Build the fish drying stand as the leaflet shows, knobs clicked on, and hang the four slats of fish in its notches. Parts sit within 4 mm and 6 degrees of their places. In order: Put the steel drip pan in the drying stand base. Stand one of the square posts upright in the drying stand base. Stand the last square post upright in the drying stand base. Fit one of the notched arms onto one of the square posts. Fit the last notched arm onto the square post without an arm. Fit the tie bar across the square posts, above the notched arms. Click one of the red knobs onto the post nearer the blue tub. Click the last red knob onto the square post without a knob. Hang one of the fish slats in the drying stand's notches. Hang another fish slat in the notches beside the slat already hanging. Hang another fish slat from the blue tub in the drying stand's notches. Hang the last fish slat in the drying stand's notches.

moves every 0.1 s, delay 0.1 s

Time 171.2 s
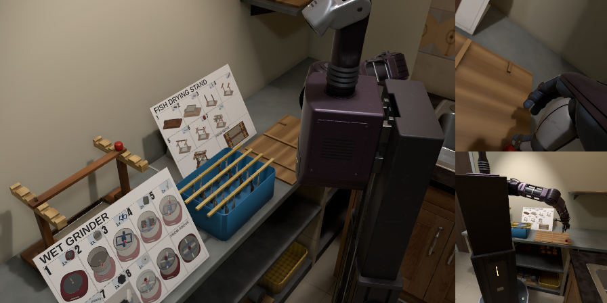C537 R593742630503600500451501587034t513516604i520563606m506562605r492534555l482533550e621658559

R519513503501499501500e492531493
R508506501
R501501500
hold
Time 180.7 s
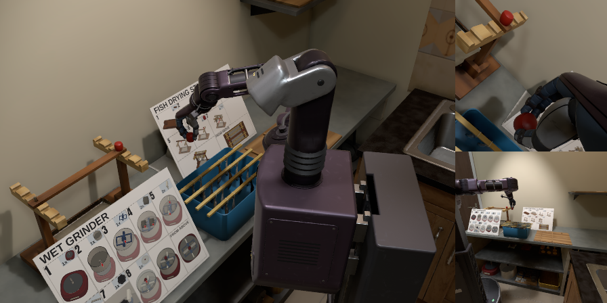C537 R472695531512599499418510556018t512522604i519551605m505554605r491536547l482535543e552637515

R445497474499494499500t500512497
R445496474499493499500
R445496473499493499500e447510499
R446496472499494500500
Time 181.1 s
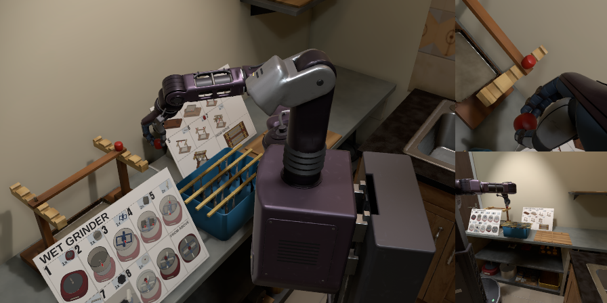C537 R446694520514599498413513547018t511522604i519551605m505554605r491536547l482535543e525645518

R447496472499494500500
R448497470499494500500
R448496468499493500500
R450496466500493500500
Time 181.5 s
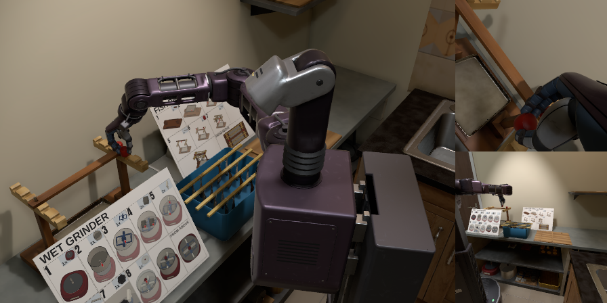C537 R427693510515599497410515540018t511522604i519551605m505554605r491536547l482535543e509647514

R452497465500494501500
R453497463500494501500
R454497462500494502500
R455497460500493502500
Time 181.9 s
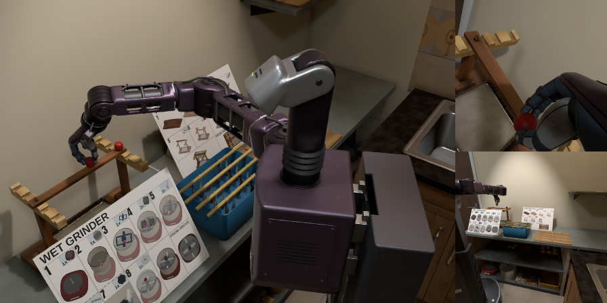C537 R405691494515599498406515530018t511522604i519551605m505554605r491536547l482535543e484648501

R456497459500493502500t502512497e460496462
R456496459501494502500
R458497461501494502500
R469504470500495502500
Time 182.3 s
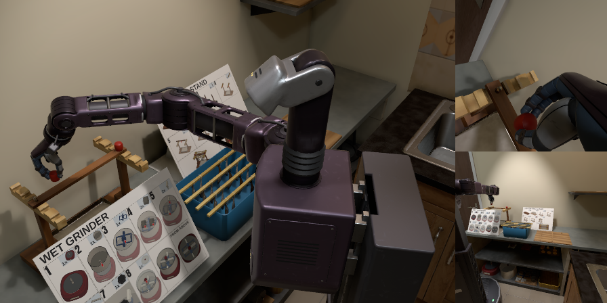C537 R386690478514599499403513522018t512522604i519551605m505554605r491536547l482535543e468647483

R481511480
R492510491500499501500
hold
hold
